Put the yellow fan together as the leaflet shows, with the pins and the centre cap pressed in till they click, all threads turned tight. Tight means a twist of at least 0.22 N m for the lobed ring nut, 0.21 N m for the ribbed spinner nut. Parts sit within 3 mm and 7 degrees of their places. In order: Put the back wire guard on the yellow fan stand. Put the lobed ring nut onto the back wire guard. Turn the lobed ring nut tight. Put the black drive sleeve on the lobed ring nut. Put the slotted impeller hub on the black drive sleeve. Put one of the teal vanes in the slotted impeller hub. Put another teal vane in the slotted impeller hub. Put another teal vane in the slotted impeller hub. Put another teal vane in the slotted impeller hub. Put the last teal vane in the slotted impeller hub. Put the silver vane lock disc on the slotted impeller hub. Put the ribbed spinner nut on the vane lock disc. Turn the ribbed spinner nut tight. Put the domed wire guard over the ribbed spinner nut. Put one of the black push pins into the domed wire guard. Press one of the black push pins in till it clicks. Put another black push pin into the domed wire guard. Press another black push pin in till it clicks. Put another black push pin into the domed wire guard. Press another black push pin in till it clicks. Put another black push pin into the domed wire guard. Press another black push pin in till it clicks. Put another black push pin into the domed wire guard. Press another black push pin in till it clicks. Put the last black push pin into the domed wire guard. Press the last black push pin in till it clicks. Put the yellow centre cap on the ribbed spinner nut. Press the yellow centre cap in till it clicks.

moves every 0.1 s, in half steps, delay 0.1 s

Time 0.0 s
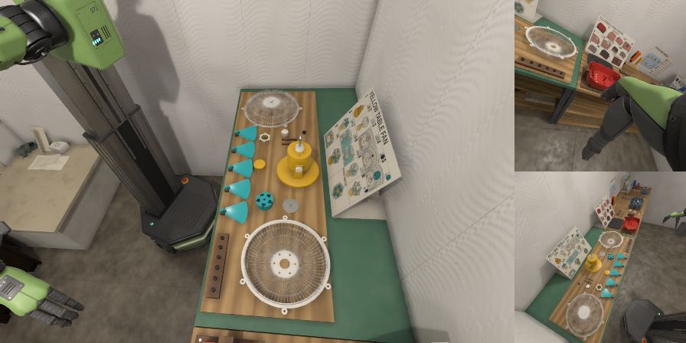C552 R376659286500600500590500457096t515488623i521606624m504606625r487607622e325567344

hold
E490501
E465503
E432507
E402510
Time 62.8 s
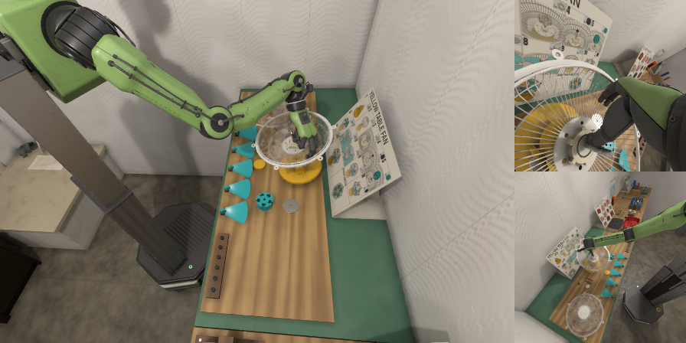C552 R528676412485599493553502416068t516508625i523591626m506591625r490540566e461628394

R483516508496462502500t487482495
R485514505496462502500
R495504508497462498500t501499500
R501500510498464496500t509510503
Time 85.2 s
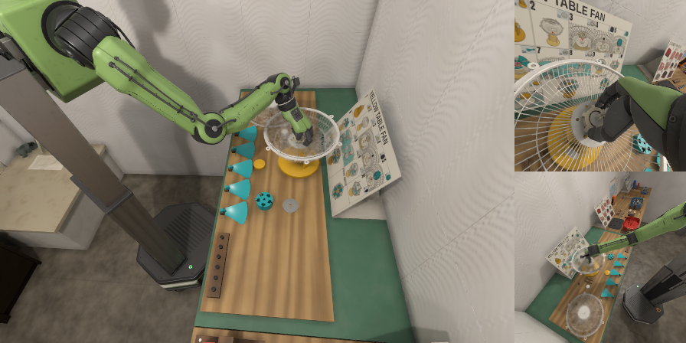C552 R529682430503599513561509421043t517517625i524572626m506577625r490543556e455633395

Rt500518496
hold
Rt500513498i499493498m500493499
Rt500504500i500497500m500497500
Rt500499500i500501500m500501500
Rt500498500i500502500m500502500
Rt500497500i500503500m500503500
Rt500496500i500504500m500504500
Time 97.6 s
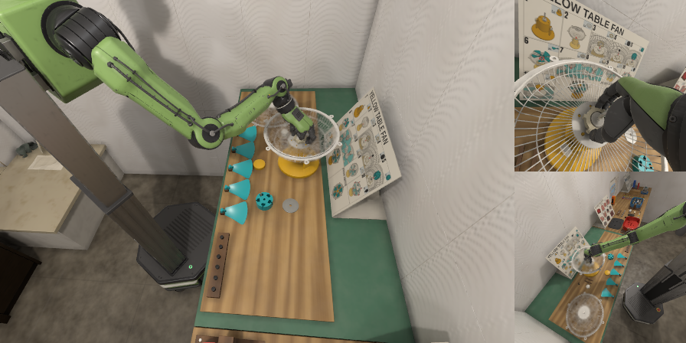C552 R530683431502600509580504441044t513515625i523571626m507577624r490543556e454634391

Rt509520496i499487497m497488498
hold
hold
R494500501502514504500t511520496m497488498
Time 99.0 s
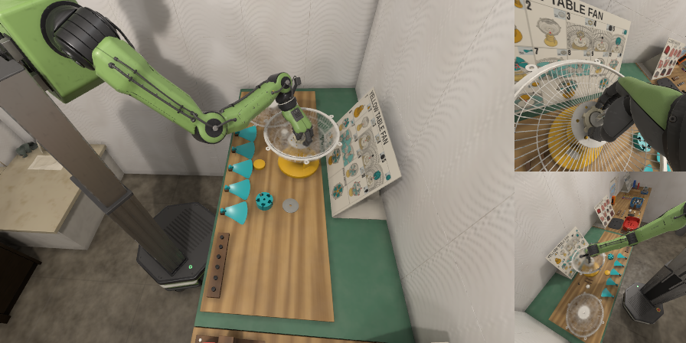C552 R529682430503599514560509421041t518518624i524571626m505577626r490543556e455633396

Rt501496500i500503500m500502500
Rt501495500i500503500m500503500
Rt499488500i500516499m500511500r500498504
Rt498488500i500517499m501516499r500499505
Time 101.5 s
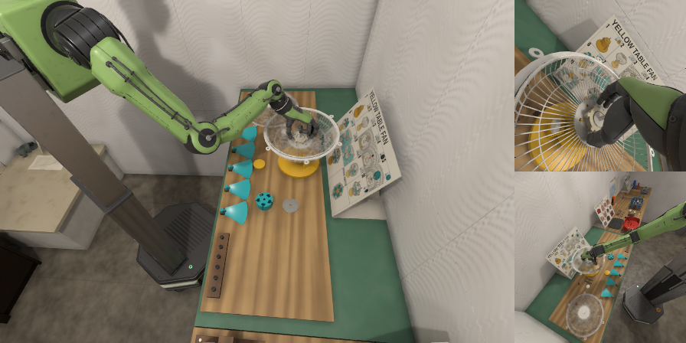C552 R529683432504598481600497504062t515508624i524584625m506586625r490540566e451635387

Rt500504500i500495500m500495500
R500500500t500499500i500495500m500495500
Ri500495500m500501500
Ri500496500
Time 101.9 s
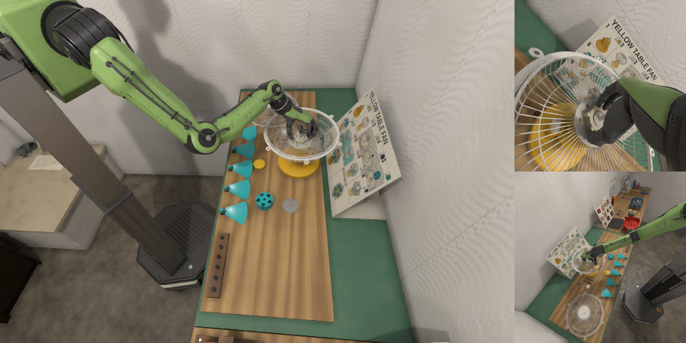C552 R529683432504598481600497504053t515511624i524577625m506581625r490540566e451635387

Ri500496500
Ri500496500
Rt500504500i500499500m500499500
Rt500512499i499496499m500495499r500500498
Rt501519498i499493499m500492499r500500497
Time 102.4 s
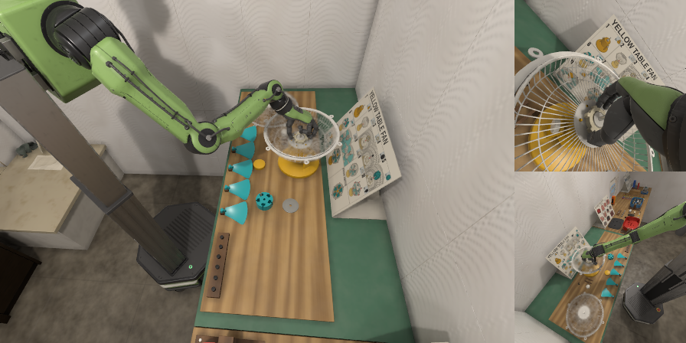C552 R530683432504598481600497504053t515510624i524573625m506582625r490540566e451635387

Rt501520497i499491498m500492498
R500500500503502499500t502520497i499489498m500490498r500500497
R501500498510520499500i499488497m500489498r500500497
R500498496518540502500t504516498i499487497m500489498
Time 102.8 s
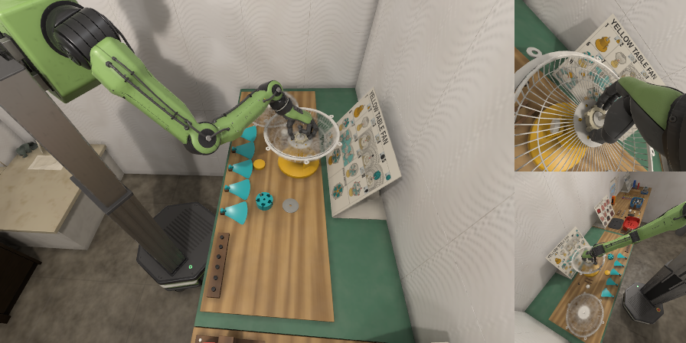C552 R530683432504598482600496502044t513517624i524572625m506579625r490541562e451635386

R500498496523550501500r500500497
R498498496524552499500i498488498
R498498496519542500500r500501497
R497500498513530499500
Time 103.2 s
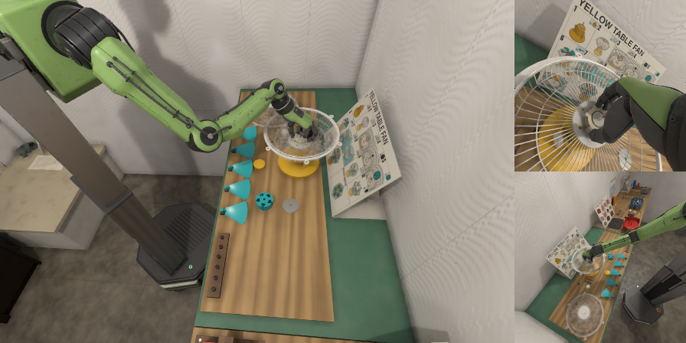C552 R530683431500600498594499467043t514516624i524571625m506578624r490541559e452635388

R497500501507516500500
Rt503517497m500491499r500501498
hold
hold
R497500501509524501500
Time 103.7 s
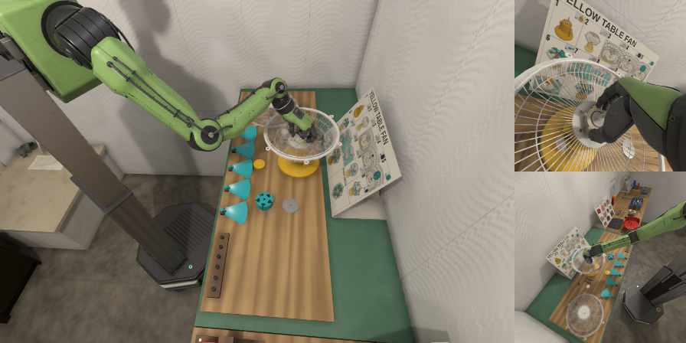C552 R530683431500600502590500457043t515516624i524571626m506577624r490542556e453635389

R496500500516546501500
R494498501514544500500
R496498502509532501500
R494500501506518502500
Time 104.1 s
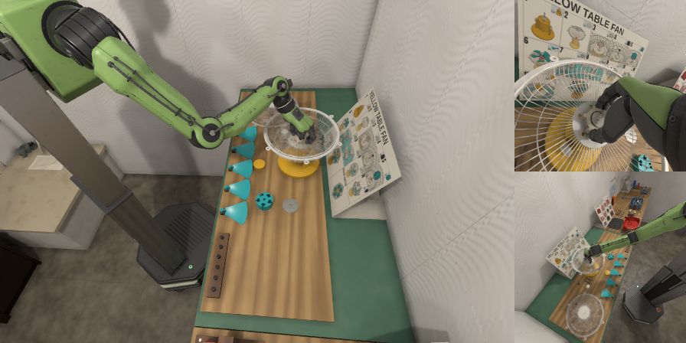C552 R530683431502600509580504440044t514516624i524571626m507578625r490542556e454634391

R494500501502508501500t507518497r500501500
hold
hold
R493500500502514504500
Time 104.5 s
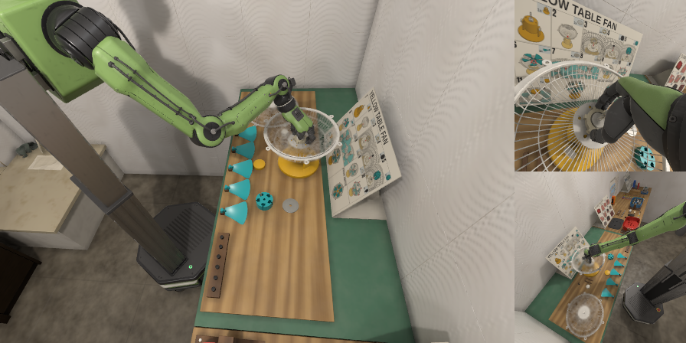C552 R530682431503599512574506432043t513516624i523570626m508578625r490543556e454634392

R493500500504526505500t508517497m497490498
R494500501505526503500
R496500502503518502500t502516498i499488497
hold
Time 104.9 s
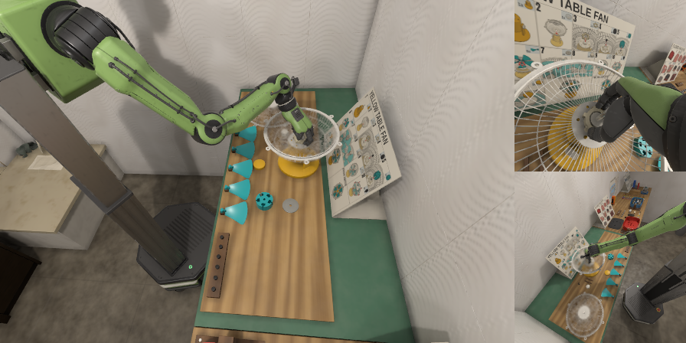C552 R530682430503599513564509423041t518518624i523571626m506577625r490543556e455634395

hold
R496500502500500500500t500514498
hold
Rt499510499i499490498m500493499
Rt500503500i500497500m500498500
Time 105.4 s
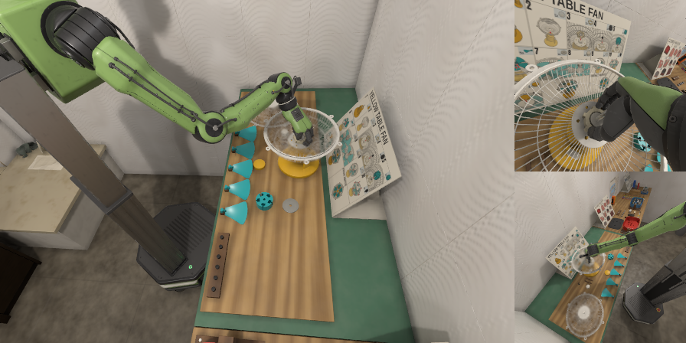C552 R530682431503599514560510421041t518519624i523571626m506577625r490543556e456633396

Rt500499500i500501500m500501500
Rt501498500i500502500m500502500
Rt501496500i500502500m500502500
Rt500495500i500503500m500503500
Rt499488500i500516499m500512500r500498504
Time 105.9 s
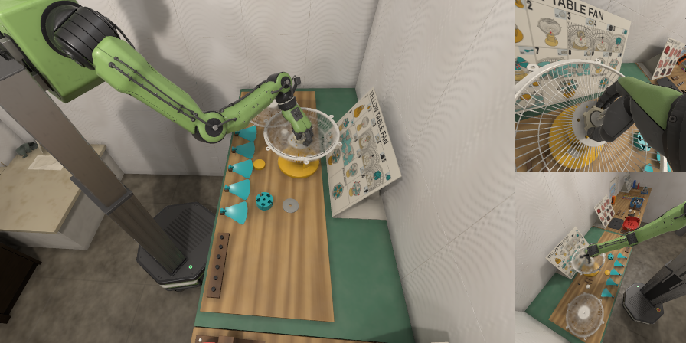C552 R529682431503599514560509421046t518517624i523575626m506581625r490543556e455633396

Rt498488500i500520498m500516500r500499505
Rt498491500i500515499m500518500r500499505
Rt498496500i500504500m500505500r500499506
R502500501500496500500i500498501m500496500
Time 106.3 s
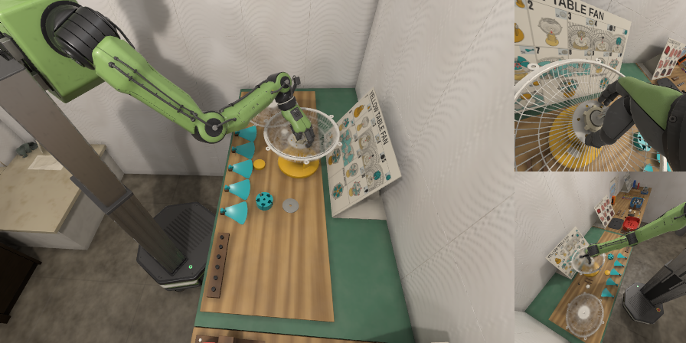C552 R529682431503599514561509421072t517505625i523591625m506593625r490542559e455633396

R502500504494470498500i500497500m500493500r500499504
R501498506488442497500m500495500
R500498507481428497500
R500500507477426499500r500500501
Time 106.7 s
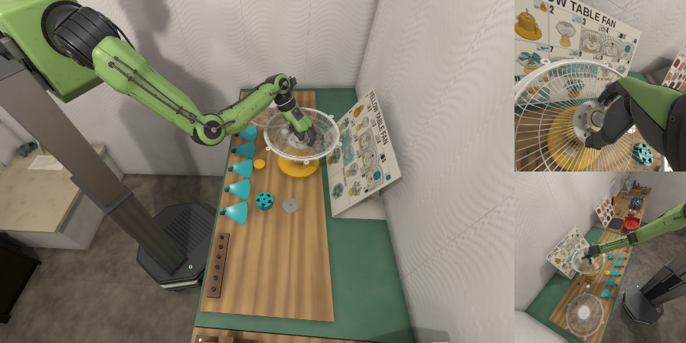C552 R530682431501600510576506435073t515503625i523590625m506591625r490541565e454634393

R500500507471426501500
R501500510468428501500
R499504509474440500500
R498506506481458500500
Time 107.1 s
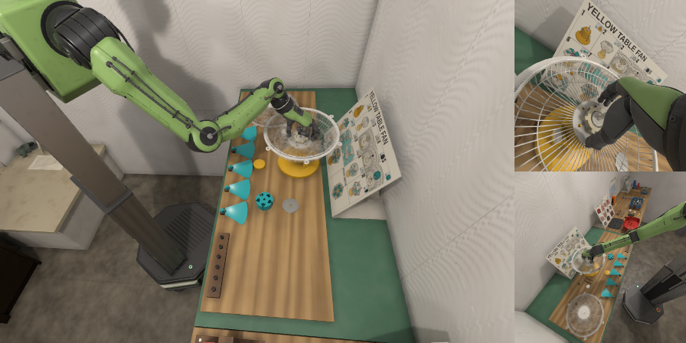C552 R530682432500600493597498478073t515503625i523590625m506591625r490541566e452635388

R499504502488478500500
hold
R499502502500500500500
hold
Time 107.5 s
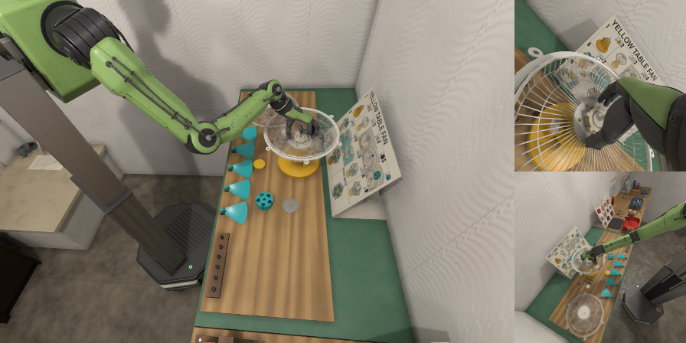C552 R530683432504598481600497504073t515503625i523590625m506591625r490541566e451635387

hold
hold
R498500499
R499500497
hold
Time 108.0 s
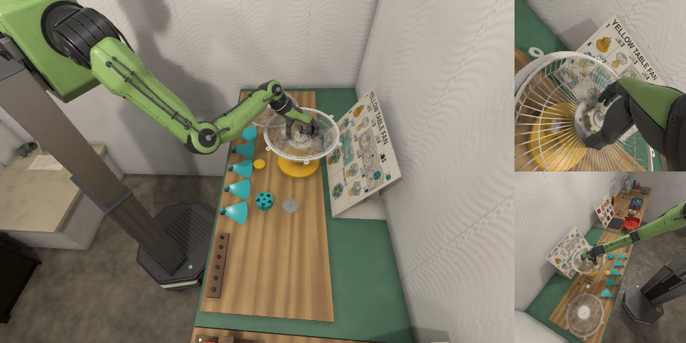C552 R529683432504598481600497504073t515503625i523590625m506591625r490541566e451635387

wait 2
Rt500504500i500494500m500495500
hold
Ri500494500m500495500
Rt500504500i500495500m500495500
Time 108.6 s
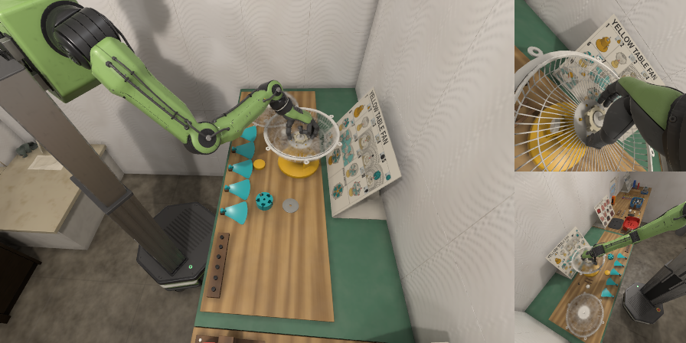C552 R530683432504598481600497504066t515506625i523586625m506587625r490541566e451635386

Ri500494500m500495500
Rt499504500m500495500
Rt499504500i501495500m500495500
Rt500504500i501495500m500495500
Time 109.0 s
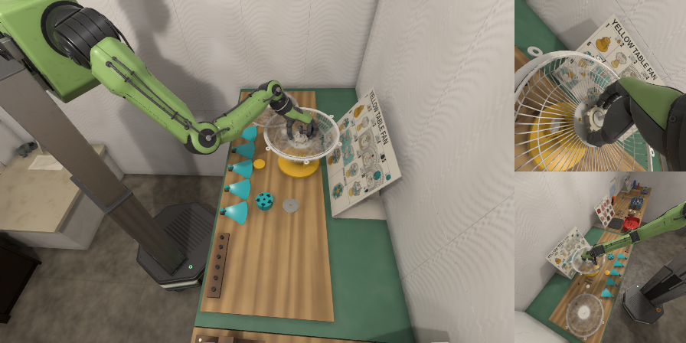C552 R530683432504598481600497504056t515509625i523580625m506582625r490541566e451635386

Rt500504500i500495500m500499500
Rt500499500i500495500
Ri500495500
hold
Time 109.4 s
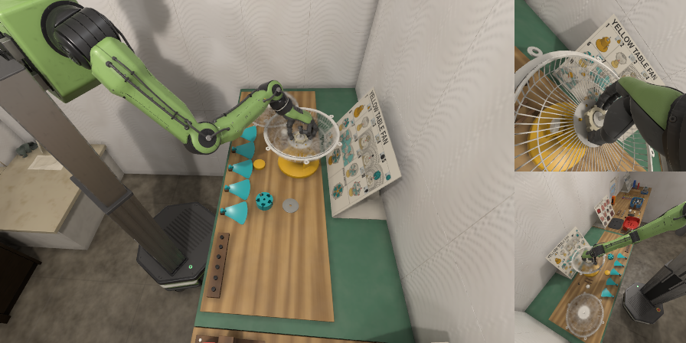C552 R530683432504598481600497504050t515512625i524574625m506580626r490541566e451635386

Rt501504500i500499500m500497500
Rt501512499i499496499m500494499r500500498
Rt501519498i499493499m500491498r500500497
Rt502519497i499491498m500491497
R498498499504512500500t502519497i499489498m500488497r500500497
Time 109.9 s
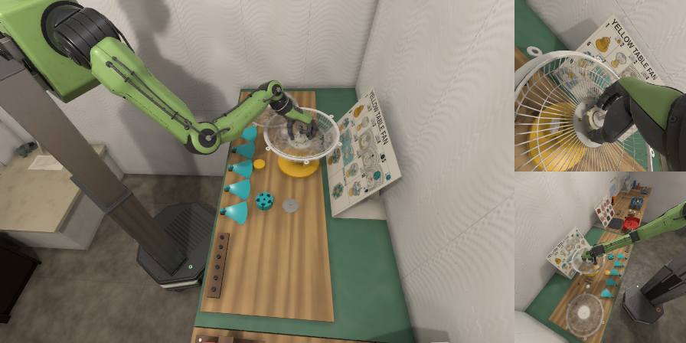C552 R530683432504598481600497504045t514516624i524572625m506579626r490541564e451635386

R500498496514532500500r500500497
R500498496522546500500
R499498494524552499500r500500497
R499498494520546499500
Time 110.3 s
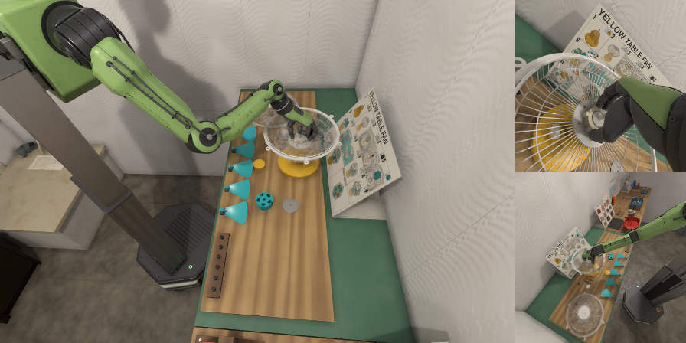C552 R530683432502599487599497489043t514516624i524571625m506578625r490541561e452635387

R498498496514536500500
R498498499510524499500m500490498r500501497
hold
R497498501
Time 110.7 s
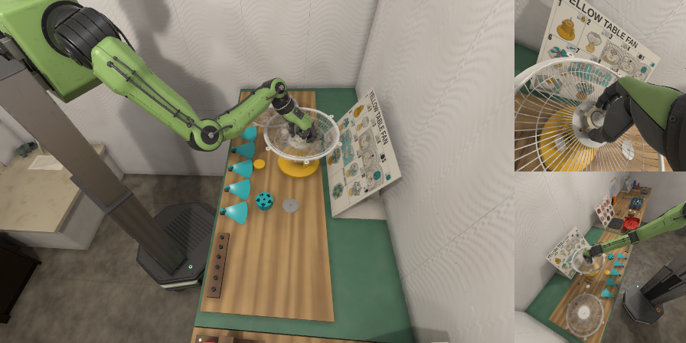C552 R530683431500600501591500458043t515516625i524571625m506577625r490541558e453635389

Rr500501499
hold
R497498501504512500500
R497498498512534500500
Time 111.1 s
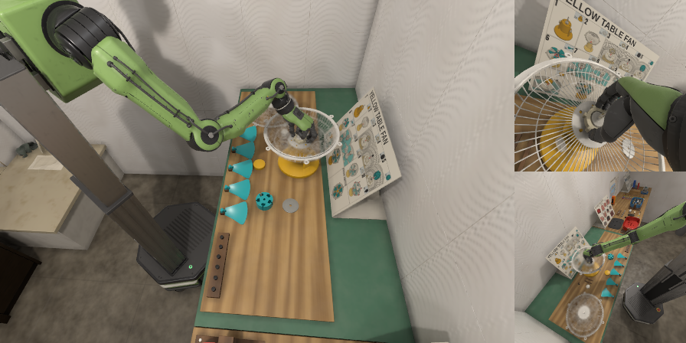C552 R530683431501600502590500457043t515516625i524571625m506577625r490542556e453635389

R497498498514544500500
R496498500512540500500
R496498500508526503500
R496500500503514502500t505520496r499501500
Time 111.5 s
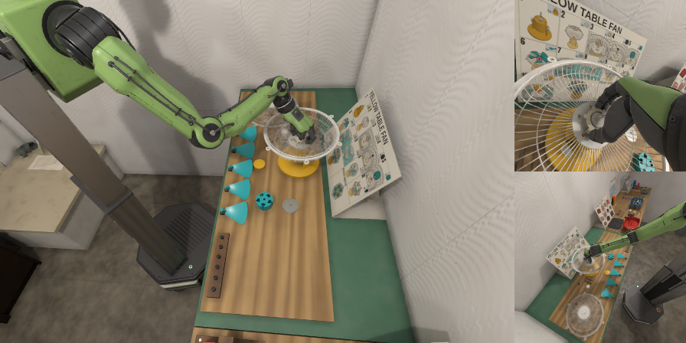C552 R530683431503599510577504436044t512515625i524570625m508578625r490542556e454634391

hold
Rt508520496i499492498m497489498
hold
R494500498501508503500
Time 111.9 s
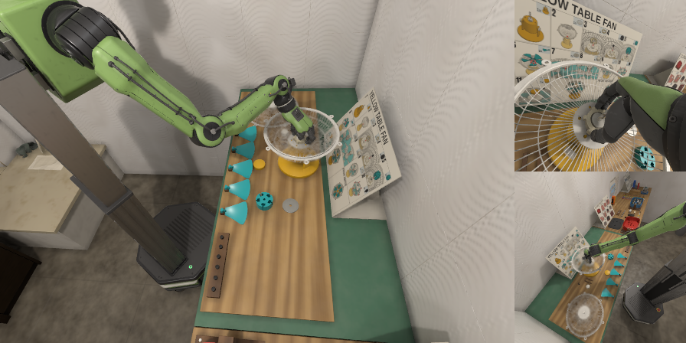C552 R530682431503599512573506432043t511516624i524570625m509578625r489543556e454634392

R494500498502520504500t509520497
R493500496504526505500
R496500500503522502500t503518497i498490498
R497502501502514501500
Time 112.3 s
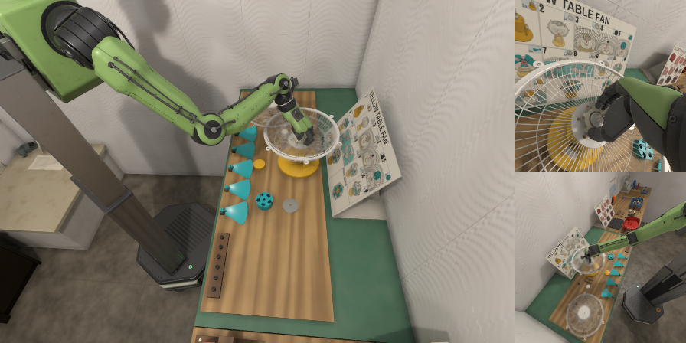C552 R529682430503599513565508425041t518518624i524571625m506577625r489543556e455634394

R499502502t497513497i499492498m500492498
hold
Rt499512498i499490498m500490498
hold
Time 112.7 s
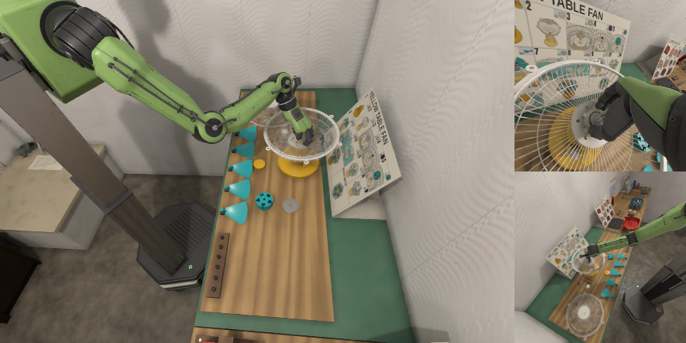C552 R530682430503599514560510421037t517522624i524571625m506577625r489543556e456633396

Rt500506499i499495499m500495499
Rt501500500i500500499m500499500
Rt500498500i500501500m500501500
Rt500496500i500502500m500502500
Rt500494500i500503500m500503499
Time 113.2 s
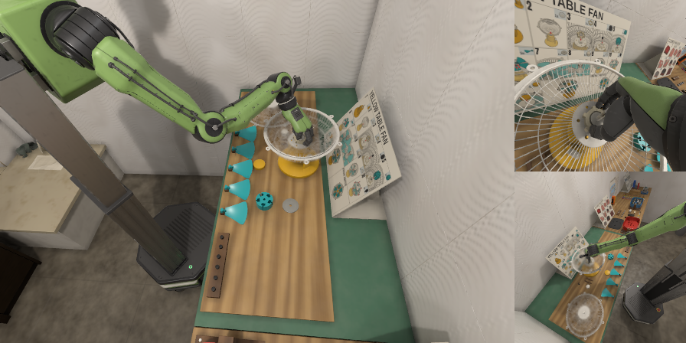C552 R529682431503599514560510421039t517523623i524574626m506580626r489543556e456633396

Rt500488501i500510500m500507500r500499502
Rt499479501i500519500m500515500r501498506
Rt498482501i500516500m501517500r501497507
Rt498491500i500507499m501518499r501498507
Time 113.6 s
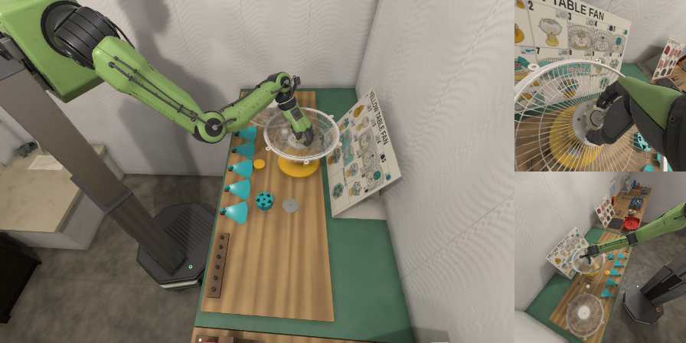C552 R529682431503599514561509421057t517512624i524583626m506583625r489542558e455633396

R501500498500500500500t499499500m500501500r500499504
R502500501496482500500m500494501r500500503
R502502508490450496500m500492501
R501502510483426496500
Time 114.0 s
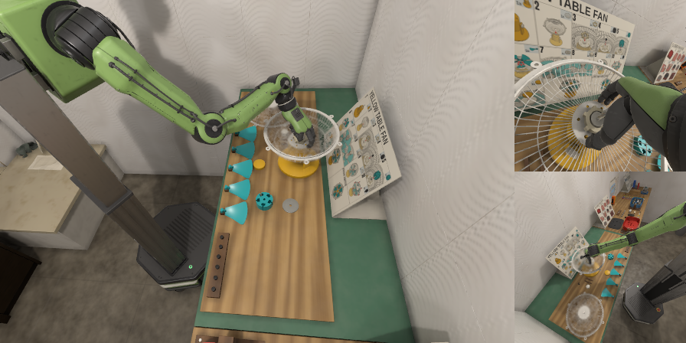C552 R530682431502599512568508427074t515503624i524590625m506594625r490540565e455634395

R502500508475420498500
R503500507474428500500m500499500
R500502507477444502500
R498504506485464502500
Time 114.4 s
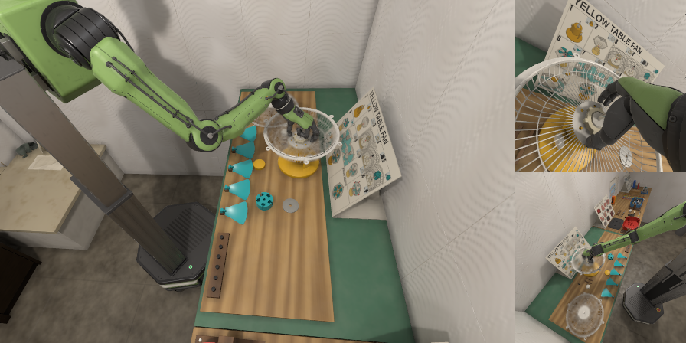C552 R530683432500600498595499467073t515503624i524590625m506591625r490540566e452635389

hold
R499502502
R500502500
hold
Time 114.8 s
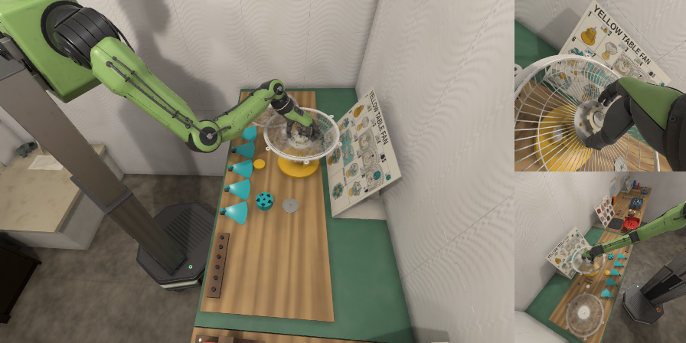C552 R530683432501600490599498483072t515503624i524590625m506590626r490540566e452635388

hold
hold
Rt500505500i500493501m500495500
hold
Ri500494500m500495500
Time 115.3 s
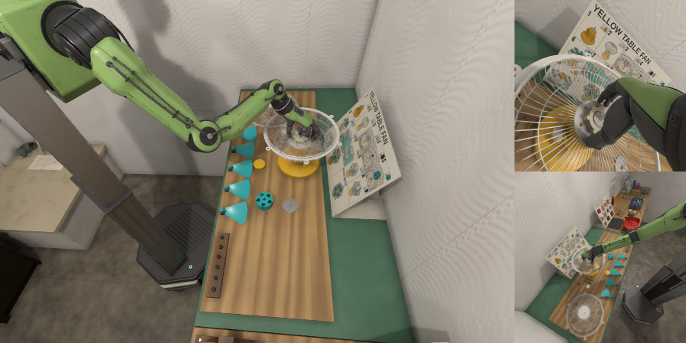C552 R530683432501600491598498483071t515504624i524589625m506590626r490540566e452635388

Rt500504500i500496500m500495500
Rt500504500i500496500m500495500
Rt500504500i500495500m500495500
Rt500499500i500495500m500495500
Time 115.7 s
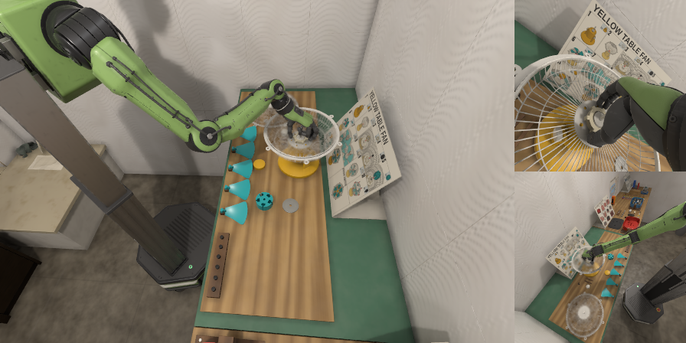C552 R530683432500600491598498483058t515509624i524582626m506583626r490540566e452635388

Rt500499500i500495500m500495500
Ri500495500m500499500
Ri500495500
Ri500495500
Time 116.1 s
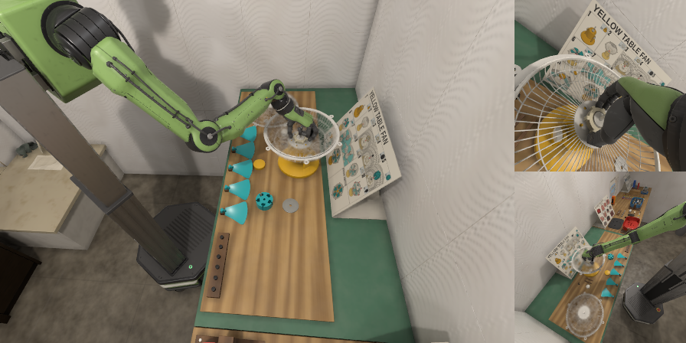C552 R530683432501600491598498483054t515508624i523576626m506579626r490540566e452635388

Ri500495500
Rt500501500i500499500m500499500
Rt501515499i499493498m500492498r500500499
Rt502529495i499487496m499486496r500500497
Rt503539491i498482495m499481494
